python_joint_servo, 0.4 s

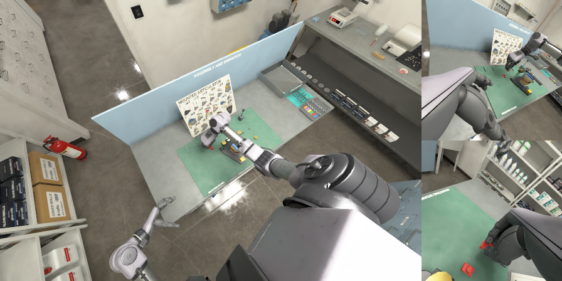R joints 9 17 82 53 -85 -83, 435 -287 117, 1 0 -100, 19 98 0, 5, tips 15 37 124, 21 56 125, 5 57 126, -12 43 56, -28 40 51. L joints -14 6 120 60 -90 8, 298 94 244, -50 -67 -55, -86 47 21, 96, tips 15 12 123, 26 -105 124, 5 -106 125, -16 -106 122, -40 -102 103. Torso joints 752. Base. Head -48 66. Camera 200 -44 962, 27 -30 -91, -74 -67 0
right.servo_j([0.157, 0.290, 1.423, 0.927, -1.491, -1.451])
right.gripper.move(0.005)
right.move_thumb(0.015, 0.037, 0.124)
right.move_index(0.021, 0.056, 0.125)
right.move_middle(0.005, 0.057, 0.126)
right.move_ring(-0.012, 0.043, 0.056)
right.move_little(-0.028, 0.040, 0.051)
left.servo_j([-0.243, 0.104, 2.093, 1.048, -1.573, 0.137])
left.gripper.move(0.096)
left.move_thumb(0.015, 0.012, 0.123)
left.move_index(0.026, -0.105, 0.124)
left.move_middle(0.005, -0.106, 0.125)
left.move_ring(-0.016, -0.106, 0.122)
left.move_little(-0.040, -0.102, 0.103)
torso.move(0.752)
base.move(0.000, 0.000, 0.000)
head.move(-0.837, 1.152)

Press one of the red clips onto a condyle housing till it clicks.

right.servo_j([0.043, 0.544, 1.643, 1.194, -1.579, -1.410])
right.gripper.move(0.000)
right.move_thumb(0.020, 0.069, 0.109)
right.move_index(0.020, 0.038, 0.117)
right.move_middle(0.005, 0.037, 0.114)
left.servo_j([-0.244, 0.103, 2.093, 1.047, -1.573, 0.137])
